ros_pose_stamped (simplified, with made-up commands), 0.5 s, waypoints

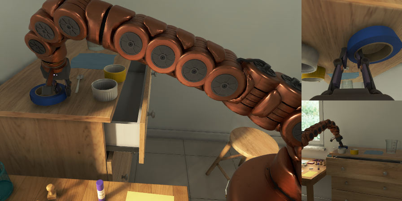R 715 354 985, 35 -18 -92, 58 81 6, 20. Camera 65 571 1348, 61 -59 -53, -68 -74 4
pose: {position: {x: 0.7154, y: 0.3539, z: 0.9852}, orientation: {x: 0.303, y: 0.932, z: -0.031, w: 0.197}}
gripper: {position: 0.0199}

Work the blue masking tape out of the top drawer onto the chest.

pose: {position: {x: 0.7153, y: 0.3540, z: 0.9732}, orientation: {x: 0.300, y: 0.934, z: -0.044, w: 0.190}}
gripper: {position: 0.0340}
